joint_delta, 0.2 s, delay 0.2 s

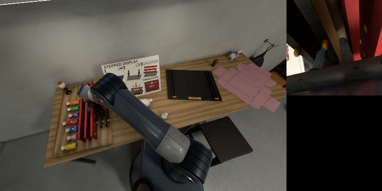R joints -61 72 53 -21 41 57, 417 547 76, 33 10 -94, -32 95 -1, 24. Torso joints 573. Base. Head 6 57. Camera 10 163 825, 54 6 -84, 10 -99 0

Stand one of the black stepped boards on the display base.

R501498505503493495477 B500500500
